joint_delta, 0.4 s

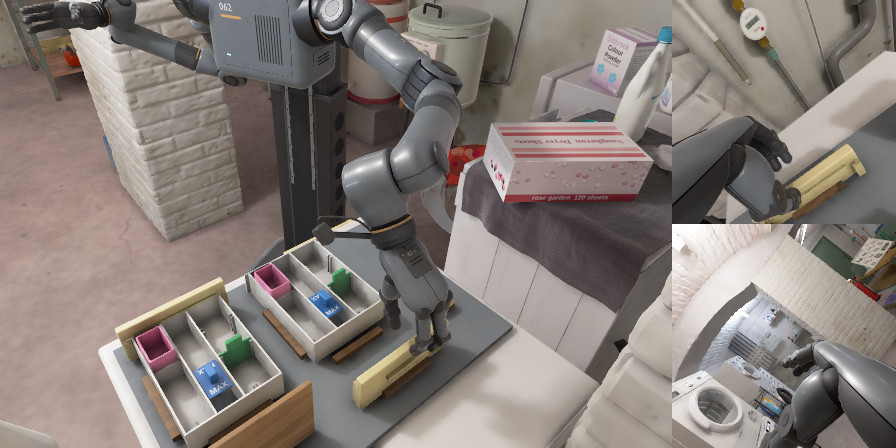R joints -34 4 66 128 -69 51 -151, 289 -493 333, 86 50 7, 50 -86 5, 96, tips 17 -13 122, 29 106 124, 6 107 125, -18 107 121. L joints 36 68 -18 61 -143 77 -122, 618 597 114, 1 0 -100, -40 -92 0, 32, tips 17 -23 123, 26 -71 125, 6 -71 124, -13 -40 66. Torso joints 670. Base. Camera 1037 706 646, -69 -37 -62, -47 88 0

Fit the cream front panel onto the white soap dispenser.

R500500500500500500500500 L486481485484490465516493t500495500i499505500m500504500r500500499 B500500500
